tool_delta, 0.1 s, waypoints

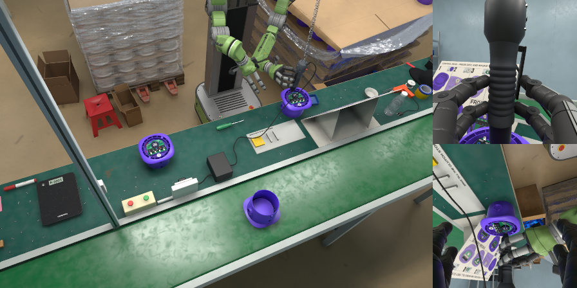R 292 1150 1138, 60 80 8, -14 1 99, 126, tips 18 -74 147, 18 74 147, -18 74 147, -18 -74 147. L 492 1178 1170, 68 -22 -70, -72 -2 -69, 36, tips 19 25 152, 18 -26 149, -18 -26 145, -18 18 146. Base. Camera 1400, 6 84 54, 100 -8 0

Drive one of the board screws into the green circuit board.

R500500500500501501500t500500500i500500500m500500500r500500500 L498500500501500499486t500480495i500517496m500548472r500453466 B501500500
